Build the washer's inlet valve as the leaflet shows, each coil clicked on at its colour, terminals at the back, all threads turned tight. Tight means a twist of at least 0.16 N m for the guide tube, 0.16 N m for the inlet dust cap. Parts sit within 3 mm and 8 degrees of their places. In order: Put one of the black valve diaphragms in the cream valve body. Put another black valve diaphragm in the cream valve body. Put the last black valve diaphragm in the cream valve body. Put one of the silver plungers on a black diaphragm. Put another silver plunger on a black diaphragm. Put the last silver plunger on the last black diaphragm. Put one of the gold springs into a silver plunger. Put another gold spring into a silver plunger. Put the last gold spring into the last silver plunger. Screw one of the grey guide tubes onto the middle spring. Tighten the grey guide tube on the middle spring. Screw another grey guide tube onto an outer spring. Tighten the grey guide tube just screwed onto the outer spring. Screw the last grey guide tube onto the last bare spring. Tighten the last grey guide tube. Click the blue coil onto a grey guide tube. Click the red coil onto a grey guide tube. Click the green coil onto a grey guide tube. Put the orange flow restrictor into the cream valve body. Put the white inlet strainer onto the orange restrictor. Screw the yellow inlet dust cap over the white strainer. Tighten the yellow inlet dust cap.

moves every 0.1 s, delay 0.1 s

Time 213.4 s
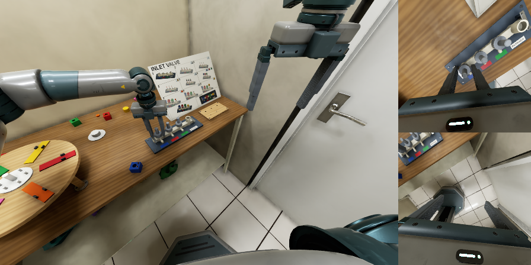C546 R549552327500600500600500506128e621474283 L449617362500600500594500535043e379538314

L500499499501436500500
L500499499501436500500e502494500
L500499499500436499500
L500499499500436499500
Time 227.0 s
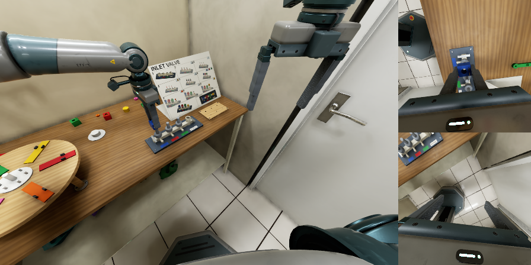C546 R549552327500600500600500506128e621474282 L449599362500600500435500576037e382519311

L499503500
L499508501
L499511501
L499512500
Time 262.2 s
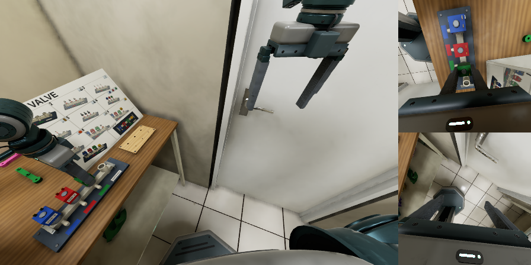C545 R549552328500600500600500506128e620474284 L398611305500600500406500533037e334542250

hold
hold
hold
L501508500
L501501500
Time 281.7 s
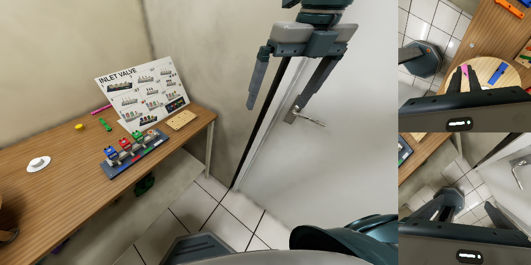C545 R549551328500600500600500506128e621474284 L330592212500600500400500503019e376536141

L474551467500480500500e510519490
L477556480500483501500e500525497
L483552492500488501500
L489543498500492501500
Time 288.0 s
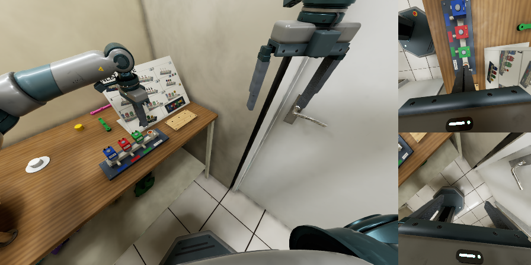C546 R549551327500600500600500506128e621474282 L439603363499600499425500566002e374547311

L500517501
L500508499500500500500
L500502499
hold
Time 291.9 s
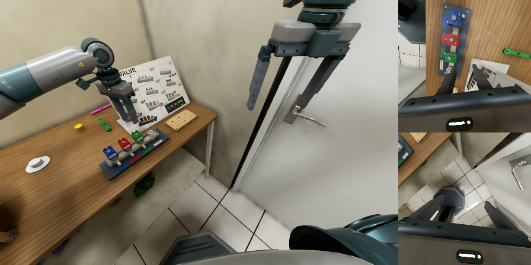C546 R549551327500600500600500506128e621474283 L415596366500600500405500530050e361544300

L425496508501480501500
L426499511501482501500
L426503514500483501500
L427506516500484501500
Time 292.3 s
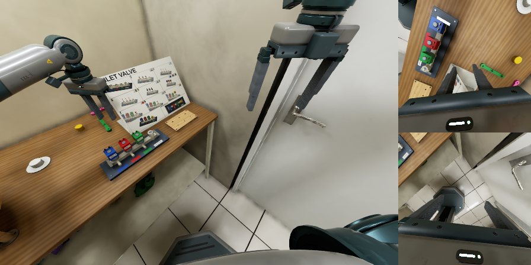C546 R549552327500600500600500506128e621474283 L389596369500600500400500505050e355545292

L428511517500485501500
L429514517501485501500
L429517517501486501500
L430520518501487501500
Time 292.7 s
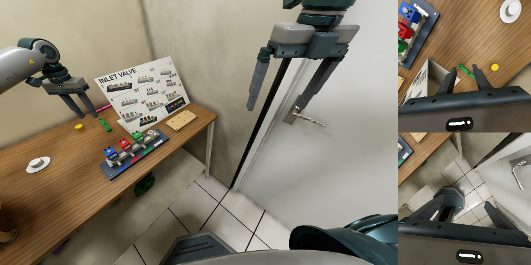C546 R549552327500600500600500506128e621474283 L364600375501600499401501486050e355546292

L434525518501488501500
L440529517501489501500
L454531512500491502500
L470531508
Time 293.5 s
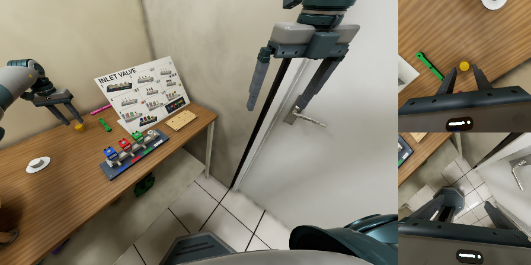C546 R549552327500600500600500506128e621474282 L336618383500600500405500469050e363553302

hold
L502499500
hold
hold
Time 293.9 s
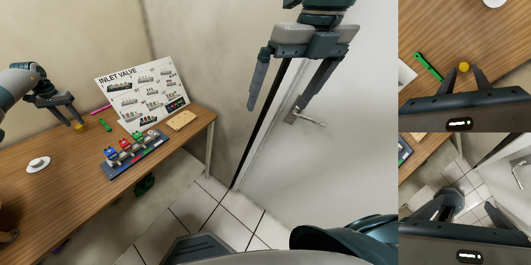C546 R549552327500600500600500506128e621474283 L335618383500600500405500469050e363553302

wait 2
L502498498
hold
L502498498
hold
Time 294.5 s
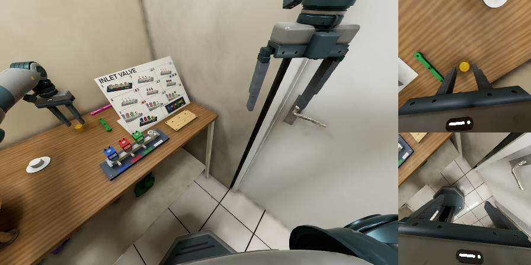C546 R549552327500600500600500506128e621474283 L336618383500600500405500469050e363553302

hold
L501506499
L501512499
L502517498
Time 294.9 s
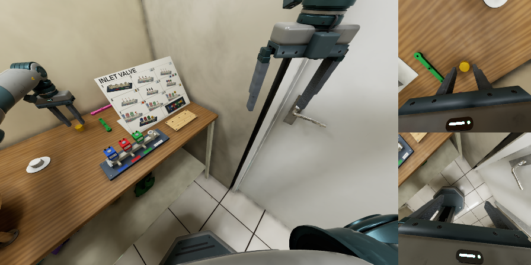C546 R549552327500600500600500506128e621474283 L336620383500600500405500469050e363554302

L501515498
L501509498
hold
hold
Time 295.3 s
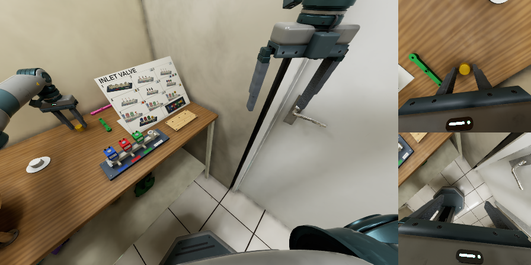C546 R549552327500600500600500506128e621474283 L336624383500600500405500469050e363556301

L501499499500500500460
L501499499500500500460
L501499499500500500460
L501499499500500500490
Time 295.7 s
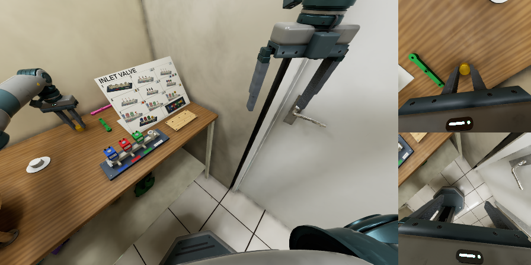C546 R549552327500600500600500506128e621474283 L336624383500600500405500469032e363556302

L501499499500500500490
L501499498500500500490
hold
hold
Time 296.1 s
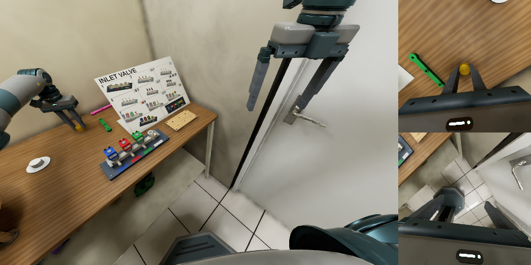C546 R549552327500600500600500506128e621474283 L336624383500600500405500469032e363556302

hold
hold
L501499499
hold
hold
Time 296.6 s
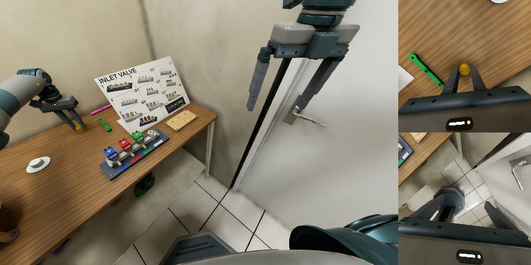C546 R549552327500600500600500506128e621474283 L336624383500600500405500469032e363556302

L501494499
L502487498500499500500
L507475496500497500500
L515466492500494500500
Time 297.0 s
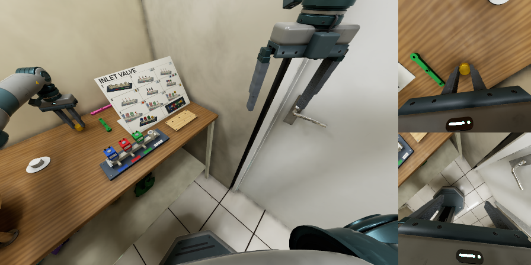C546 R549552327500600500600500506128e621474283 L336622383500600500405500468032e363555302

L529462487500489500500
L542464482500485500500
L554468478500480500500
L562473475500477499500e484490480
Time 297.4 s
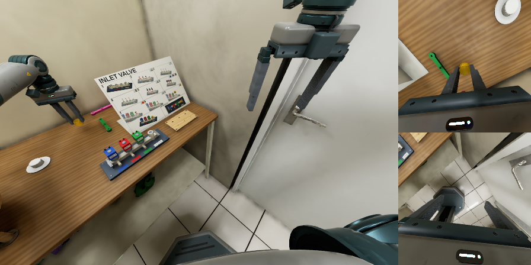C546 R549552327500600500600500506128e621474283 L349609378499600501412499453032e355550293

L568478473499474499500
L571480472499473498500
L572482473499472499500
L572483475499471499500
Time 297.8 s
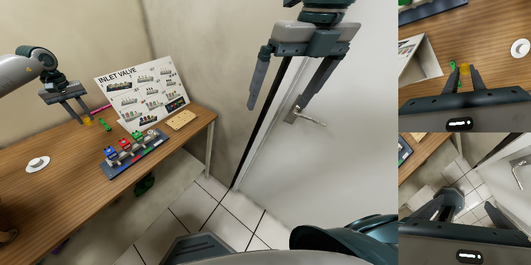C546 R549551327500600500600500506128e621474283 L372601369499600501431500427032e351547287

L573484478499470499500
L575485482499469499500
L576487489500468499500
L577489494500466499500
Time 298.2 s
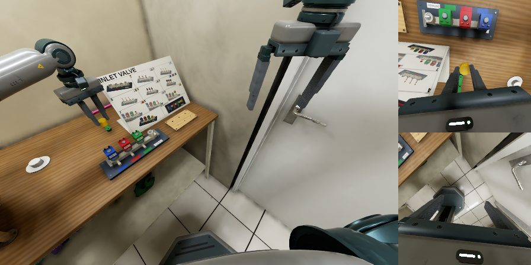C546 R549551328500600500600500506128e621474283 L397596363499600500462500408032e354545292

L578492500500466499500e532492536
L578495503500465499500e537490538
L574502504500466499500
L568511503500468499500
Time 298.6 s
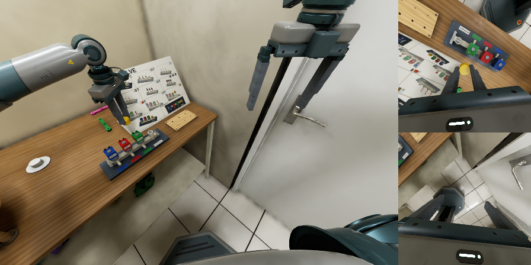C546 R549552327500600500600500506128e621474283 L421594364499600500497500400032e362542301

L554521501500475499500
L537528499500483499500
L519528498500491499500
L507522498
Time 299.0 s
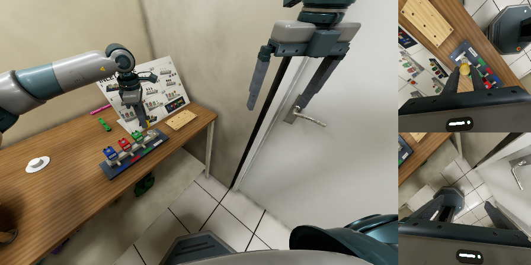C546 R549551327500600500600500506128e621474282 L439603364500600500526500403032e373545311

L501514499
L500506499
hold
hold
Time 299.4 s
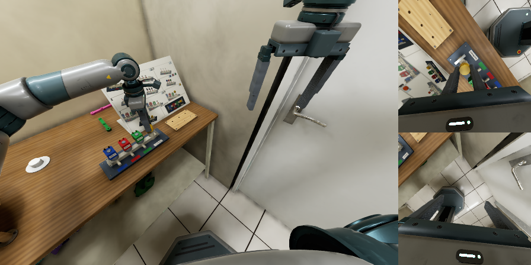C546 R549551327500600500600500506128e621474282 L440607364500600500527500404032e374547311

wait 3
L498499499
L498500500
hold
hold
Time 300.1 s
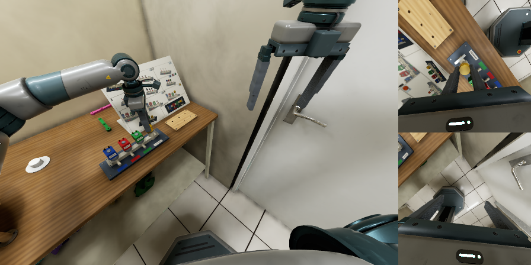C546 R549551327500600500600500506128e621474283 L439607364500600500527500404032e373547311

hold
L500502498
L500506498
L500508498
L500508499
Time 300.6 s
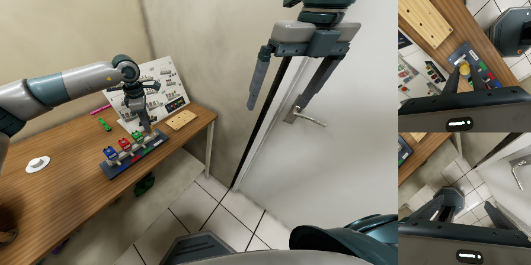C546 R549551327500600500600500506128e621474283 L439609364500600500527500404032e373549311

L500507499
L500505499500503500500
L500503499500522500500
L500501499500545500500
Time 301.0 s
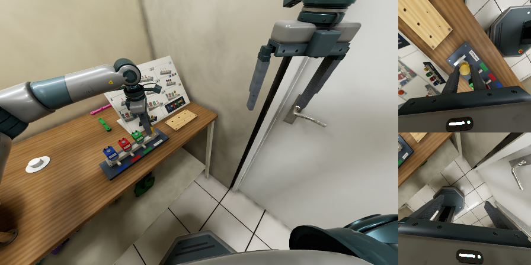C546 R549551327500600500600500506128e621474282 L439611364500600500525500403032e373550311

L500501499500561500500
L500501499500567500500
L500501499500569500500
L500501499500569500500
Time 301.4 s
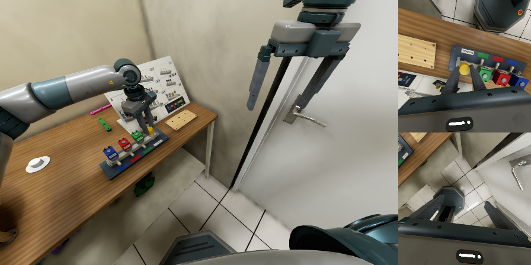C546 R549551328500600500600500506128e621474283 L439611364500600500448500415032e373550311

L500501499500569500500e500501500
L500501499500569500500
L500501499500569500500
L500501499500569500500
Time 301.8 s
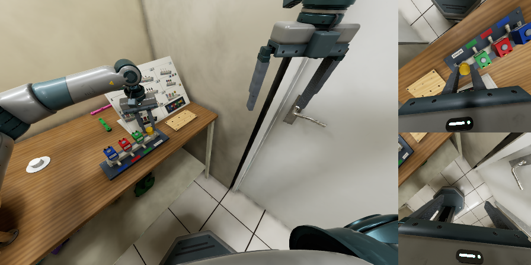C546 R549552328500600500600500506128e621474283 L439611364500600500404500470032e373551311

L500501499500569500500
L500501499500569500500
L500501499500569500500
L500501499500569500500e502499501
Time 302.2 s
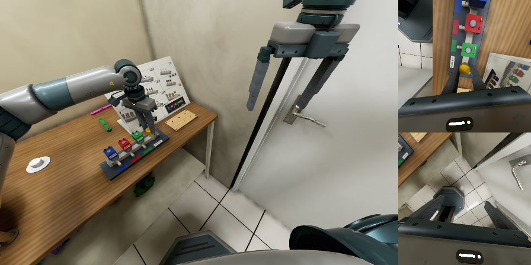C546 R549552328500600500600500506128e621474283 L439611364500600500419500559032e373552311

L500501499500569500500
L500501499500569500500
L500501499500569500500
L500500499500569500500
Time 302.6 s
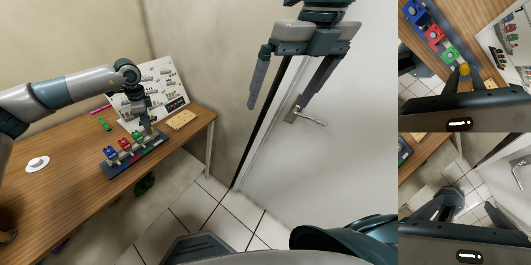C546 R549551328500600500600500506128e621474283 L439611364500600500478500598032e373550311

L500500499500569500500
L500500499500569500500
L500500499500569500500
L500500499500569500500e500499500
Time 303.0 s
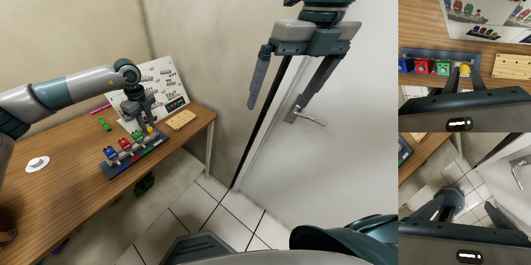C546 R549551327500600500600500506128e621474282 L439611364500600500557500582032e373551311

L500500499500569500500
L500500499500569500500
L500500499500569500500
L500500499500569500500
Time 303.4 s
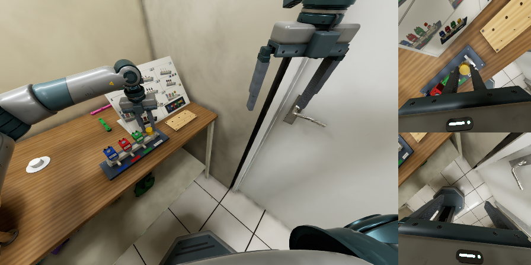C546 R549552327500600500600500506128e621474283 L439611364500600500599500514032e373551311

L500500499500569500500
L500500499500565500510
L500500499500545500500
L500499499500520500500
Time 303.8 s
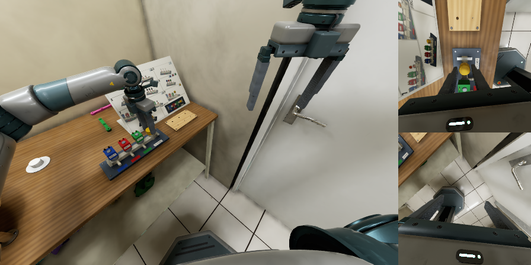C546 R549552327500600500600500506128e621474283 L439612364500600500575500434042e373552311

L500498499500485500500
L500498499500457500500
L500499499500439500500e500498501
L500499499500433500500
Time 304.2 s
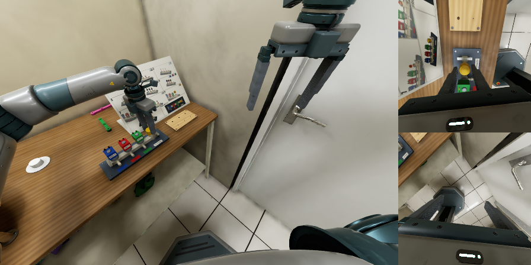C546 R549552327500600500600500506128e621474283 L439612364500600500593500464042e374552311

L499499499500432500500
L499499499500432500500
L499499499500432500500
L500499499500432500500
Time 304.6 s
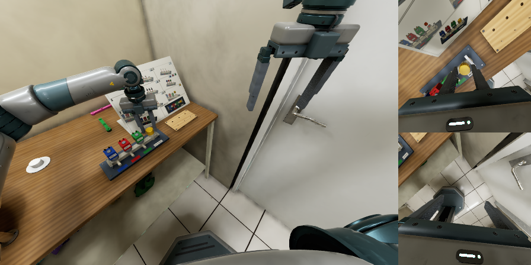C546 R549552327500600500600500506128e621474283 L439612364500600500590500544042e373552311

L500499499500432500500
L500499499500432500500e501499501
L500499499500431500500
L500499499501431500500
